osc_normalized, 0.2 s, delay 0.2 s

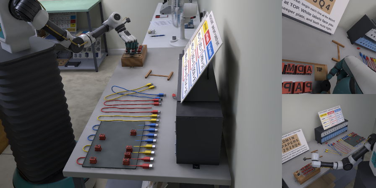R 562 -289 932, 0 1 -100, 13 -99 -1, 18, tips 15 24 124, 15 70 125, 7 45 62, -10 42 56, -22 42 51. Base. Camera -581 -1591 1570, 59 65 -48, 71 -70 -7

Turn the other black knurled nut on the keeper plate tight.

[0.001, -0.002, 0.002, -0.002, -0.005, 0.620, 0.62, 0.000, 0.000, 0.000, 0.000, 0.000, 0.000, 0.000, -0.002, 0.024, 0.000, 0.000, 0.000, 0.004, -0.009, 0.011, 0.000, 0.000, 0.000]
